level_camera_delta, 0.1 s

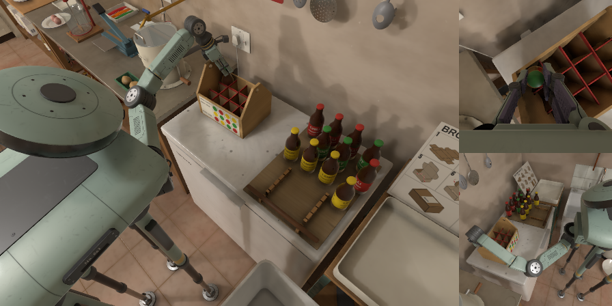R -79 769 1044, 42 90 9, 21 0 -98, 27. Base. Camera 945, -7 81 59, 100 8 0

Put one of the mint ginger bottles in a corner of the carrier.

R500501500500500500511 B500500500
